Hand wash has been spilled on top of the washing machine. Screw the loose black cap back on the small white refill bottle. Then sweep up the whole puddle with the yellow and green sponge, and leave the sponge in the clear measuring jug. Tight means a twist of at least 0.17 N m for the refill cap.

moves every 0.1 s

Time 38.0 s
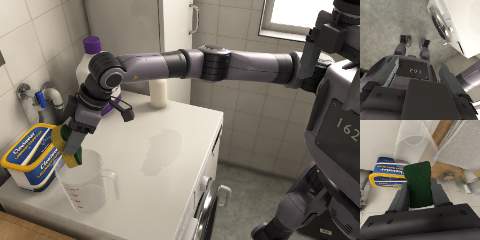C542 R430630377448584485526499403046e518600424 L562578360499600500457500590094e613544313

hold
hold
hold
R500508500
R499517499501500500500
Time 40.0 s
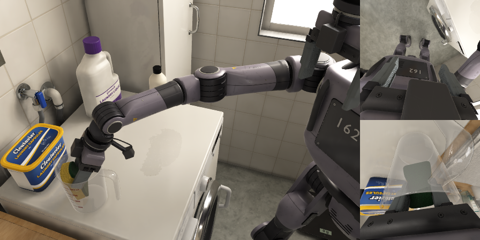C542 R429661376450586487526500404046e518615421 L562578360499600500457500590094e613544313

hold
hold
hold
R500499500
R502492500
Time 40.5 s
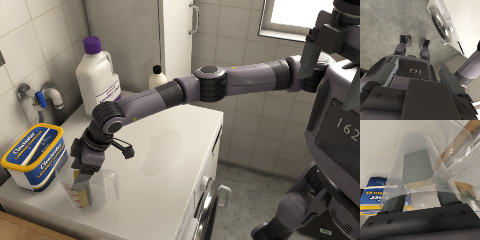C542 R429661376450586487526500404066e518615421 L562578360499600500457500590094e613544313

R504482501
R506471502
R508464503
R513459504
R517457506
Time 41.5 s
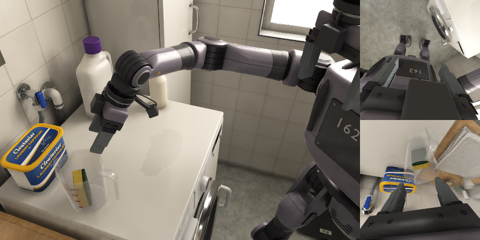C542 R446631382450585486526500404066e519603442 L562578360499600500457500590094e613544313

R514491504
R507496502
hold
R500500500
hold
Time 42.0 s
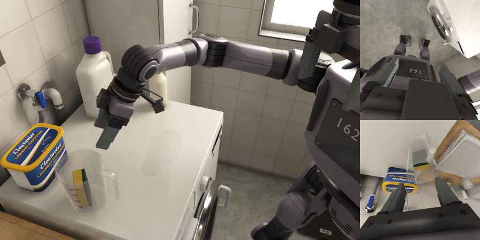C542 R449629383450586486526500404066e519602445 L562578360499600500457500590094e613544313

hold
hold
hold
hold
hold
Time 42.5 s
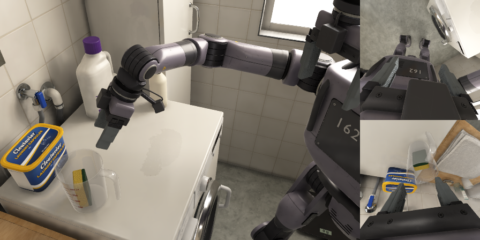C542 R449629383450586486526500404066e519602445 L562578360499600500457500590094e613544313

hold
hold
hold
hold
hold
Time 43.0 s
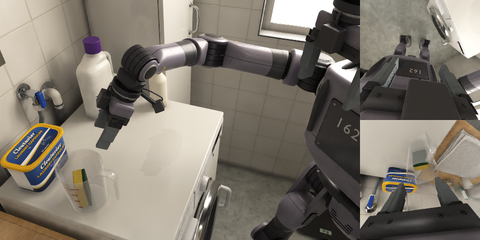C542 R449629383450586486526500404066e519602445 L562578360499600500457500590094e613544313

hold
hold
hold
hold
hold
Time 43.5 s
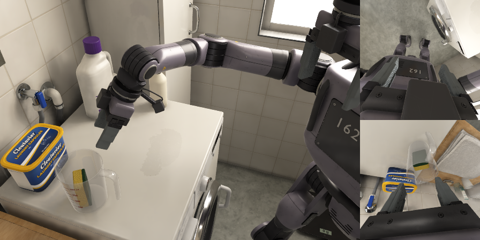C542 R449629383450586486526500404066e519602445 L562578360499600500457500590094e613544313

done
